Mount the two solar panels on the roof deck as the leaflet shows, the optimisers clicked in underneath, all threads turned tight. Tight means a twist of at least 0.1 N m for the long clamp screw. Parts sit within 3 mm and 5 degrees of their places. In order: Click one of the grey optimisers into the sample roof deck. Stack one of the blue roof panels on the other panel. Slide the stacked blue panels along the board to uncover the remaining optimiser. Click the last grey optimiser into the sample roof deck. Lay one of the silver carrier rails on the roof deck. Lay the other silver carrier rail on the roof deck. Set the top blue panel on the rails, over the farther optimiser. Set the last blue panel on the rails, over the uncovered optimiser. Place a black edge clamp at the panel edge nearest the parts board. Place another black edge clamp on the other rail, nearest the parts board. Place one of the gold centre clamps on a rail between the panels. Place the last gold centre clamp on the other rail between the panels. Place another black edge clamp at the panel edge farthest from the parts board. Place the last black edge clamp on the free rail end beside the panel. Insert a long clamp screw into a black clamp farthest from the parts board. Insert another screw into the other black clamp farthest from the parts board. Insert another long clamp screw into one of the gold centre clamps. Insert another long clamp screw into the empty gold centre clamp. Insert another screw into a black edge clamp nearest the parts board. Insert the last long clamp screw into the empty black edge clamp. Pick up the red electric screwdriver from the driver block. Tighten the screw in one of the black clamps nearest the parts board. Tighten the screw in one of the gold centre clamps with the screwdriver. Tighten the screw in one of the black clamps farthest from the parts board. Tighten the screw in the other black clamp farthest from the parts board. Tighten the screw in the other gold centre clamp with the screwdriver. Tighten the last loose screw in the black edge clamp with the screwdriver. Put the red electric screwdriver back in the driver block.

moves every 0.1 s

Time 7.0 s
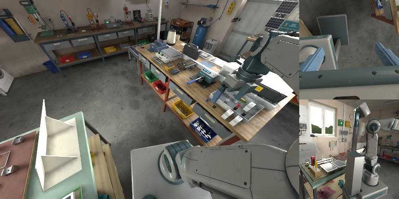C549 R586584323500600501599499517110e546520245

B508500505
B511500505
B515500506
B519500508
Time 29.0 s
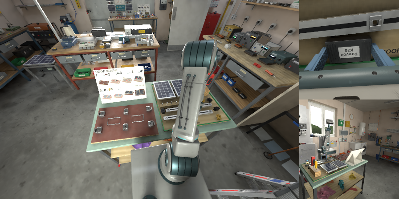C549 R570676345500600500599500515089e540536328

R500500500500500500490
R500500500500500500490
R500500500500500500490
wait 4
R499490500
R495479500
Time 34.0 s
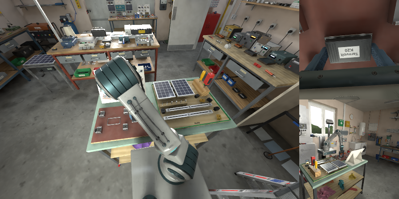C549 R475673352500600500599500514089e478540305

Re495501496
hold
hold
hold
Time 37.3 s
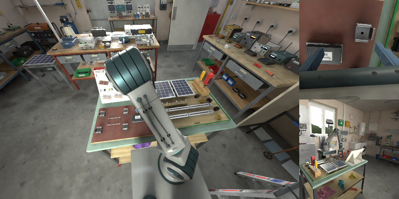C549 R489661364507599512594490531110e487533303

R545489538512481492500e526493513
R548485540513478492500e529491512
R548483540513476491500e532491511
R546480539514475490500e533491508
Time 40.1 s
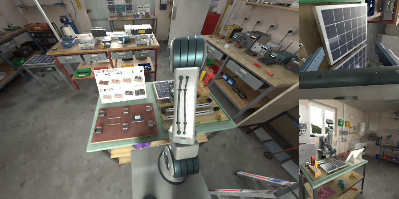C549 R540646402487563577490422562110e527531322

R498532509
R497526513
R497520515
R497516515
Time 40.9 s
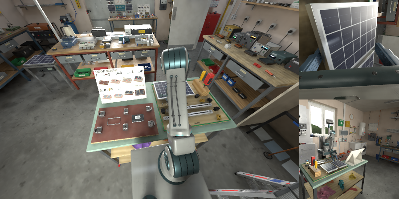C549 R537663413487561578490421560110e524546339

R500485502514500502500
R500478498518500503500
R501478497518500503500
R501485498513500502500
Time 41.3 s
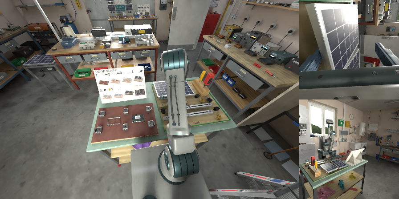C549 R538655413485540590493408540110e524548341

R500492499
R500497499
hold
R500500500500500500460
R500500500500500500460
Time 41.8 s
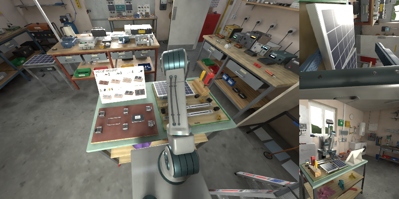C549 R538654412485538591494407537110e524548341

R500499500500500500460
hold
hold
R500500500500500500460
R500500500500500500460
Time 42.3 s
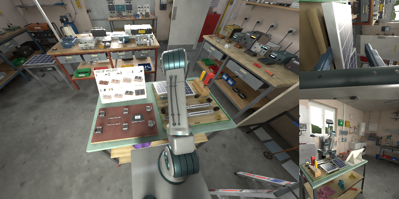C549 R538653412485538591494407537066e524548341

R500500500500500500460
R500500500500500500464
hold
hold
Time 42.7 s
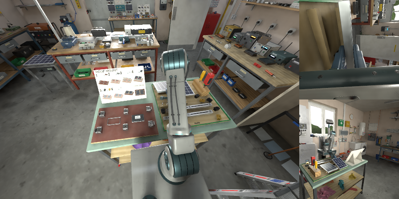C549 R538653412485537592494407537017e524548341

hold
hold
hold
R502490497505500501500
R505482494511500502500
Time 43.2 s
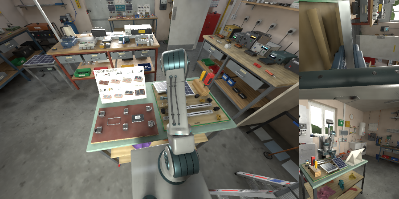C549 R538653411484536592494407536017e525548341

R513477493514500502500
R522482493511500502500
R534489496507501501500
R542495497
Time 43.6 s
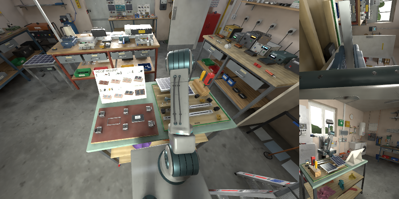C549 R547646409483523596496403523017e531549342

R546498497
R546498497
R545497497504501500500
R545498498
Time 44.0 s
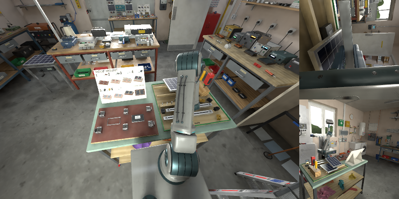C549 R566646408484522596496402522017e542552344

R545498498503501501500
R543499497
R533502497501501500500
R521506498499501499500
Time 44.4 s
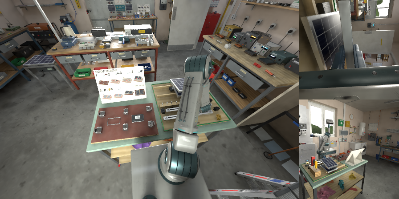C549 R583647407484522596496403522017e551556344

R509507499499501500500
R502507500500500500500
R500504500
hold
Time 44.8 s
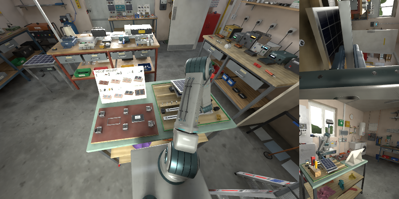C549 R586650407485525596496403524017e553558346

hold
hold
R499500500498499500514
R499500501498499500538
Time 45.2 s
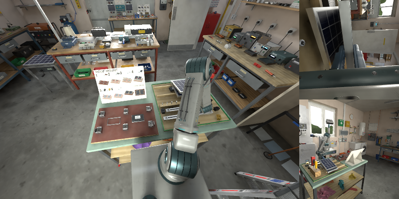C549 R586650407484525595496403525022e553558346

hold
R500500502500500500529
R500499502
R499499502501500500527
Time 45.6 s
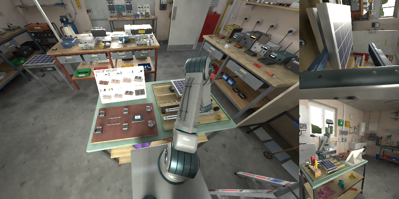C549 R586650408484527595496404526082e553558346

R499499502
R500500501500500500500
R500504500
R500509498
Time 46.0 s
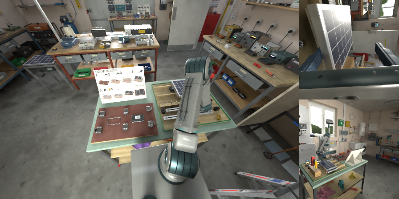C549 R586651408484526595496403526110e553559346

R501511496
R502507492
R502501485
R503496479
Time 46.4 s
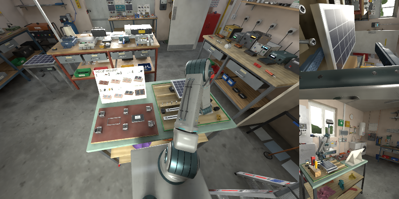C549 R586654405484526595496403526110e555561347

R503495479
R503496482
R502497490
hold
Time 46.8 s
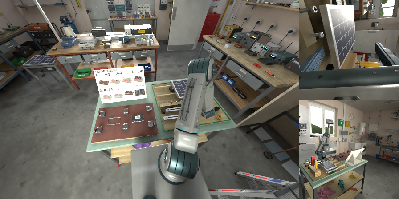C549 R587652398484526595496403526110e556559345

hold
R500500500
R500498499
R500488499
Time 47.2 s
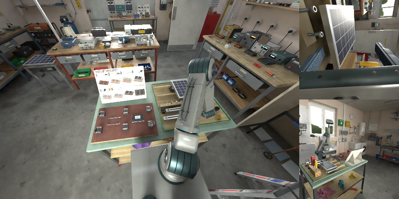C549 R588651397484526595496403526110e556558345

R500477500
R500465500
R501459500499501500500
R507467501496504500500
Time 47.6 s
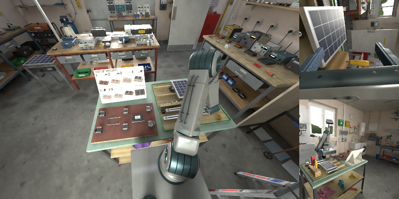C549 R588639397485527595496404526110e552547337

R517483502492508500500
R534509503484516501500
R550530502478524502500
R557540499475529502500e489510514
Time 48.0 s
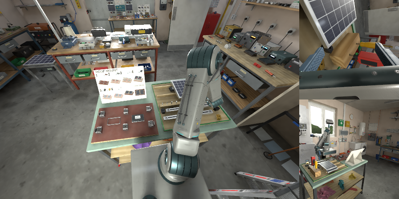C549 R604642399508550586508414550110e548542334

R559539496474533502500
R559532489476538501500
R558523482480542500500
R553514478484546500500
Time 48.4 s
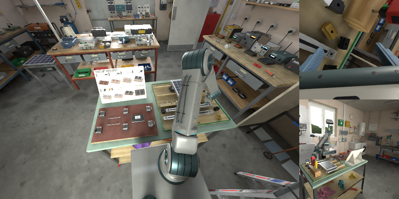C549 R629655393546574550543433560110e546548339

R545507477488549500500
R533499477493550501500
R520495480498550501500
R506494488503550502500
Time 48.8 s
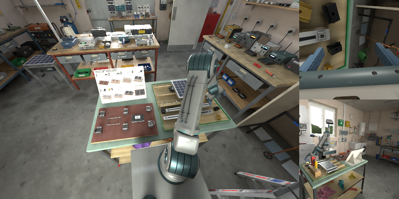C549 R641654385563577502575438520110e552550340

R493496496507549504500
R482499506511548506500e507517510
R473501515515547507500e508516509
R464503527518545510500e507516509
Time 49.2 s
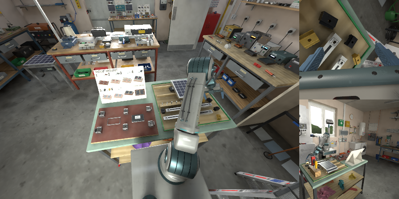C549 R632653389547585478572448454110e555558345

R458503536520543512500e507514507
R455502543521540514500
R455499548520537515500
R458498551518532516500
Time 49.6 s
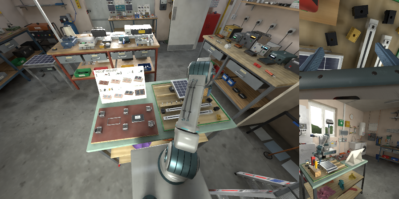C549 R613653408516598486539481410110e557563348

R464499550516527515500
R480503545512519511500
R494507538508511506500
R504511530504505503500
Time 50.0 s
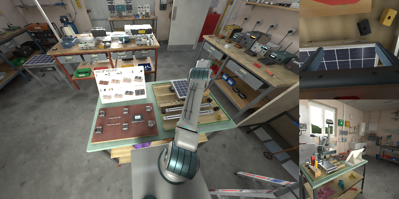C549 R606655426500600499517499401110e562574351

R507510522
R506506512
hold
hold
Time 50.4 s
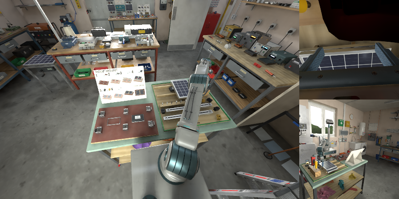C549 R608657430500600500517500401110e566585354

hold
R500511500
R500522500
R500528500
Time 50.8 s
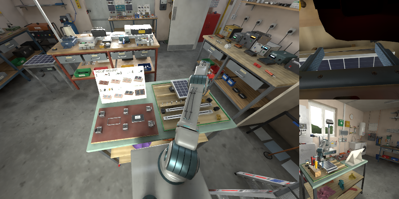C549 R608661430500600500517500401110e566586354

R500526500
R496518499
R491511498
R484503497
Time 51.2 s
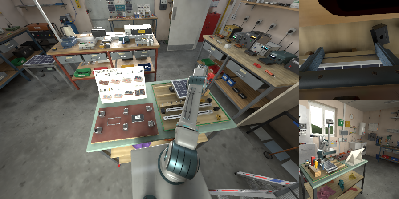C549 R606670430500600500517500401110e565588355

R476501495
R464499495
R456499494
R452499493
